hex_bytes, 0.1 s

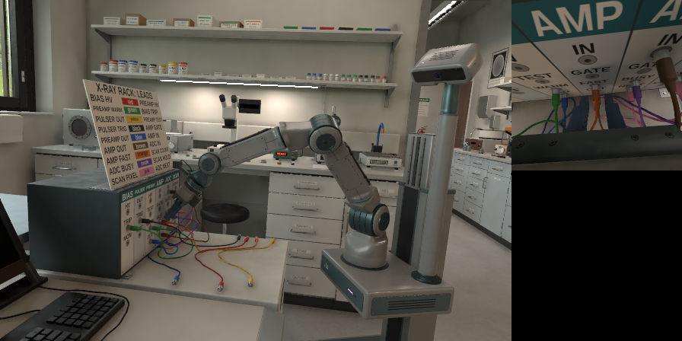R -260 328 1109, -59 80 9, 16 1 99, 23. Base. Camera 439, 1 15 99, 100 -6 0

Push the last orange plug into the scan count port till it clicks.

7E484C6E57527F88F4C98800800800
